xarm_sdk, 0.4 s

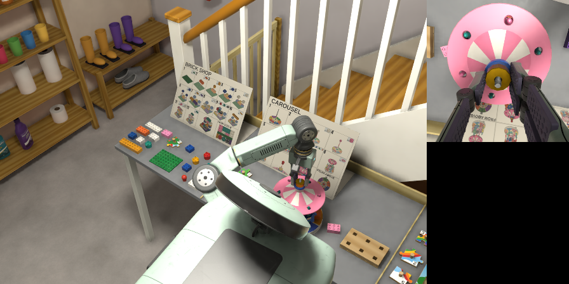R 608 96 222, 0 -2 -100, -12 99 -2, 32. Base. Camera -452 -335 1448, 59 45 -67, 56 -82 -6
arm.set_servo_cartesian([607.7, 96.0, 221.6, -179.1, -0.2, -173.2])
arm.set_gripper_position(228)
base.move(0.0, 0.0, 0.0)

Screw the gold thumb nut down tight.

arm.set_servo_cartesian([607.8, 98.5, 221.5, -179.8, 0.0, -199.3])
arm.set_gripper_position(155)
base.move(0.0, 0.1, 0.0)
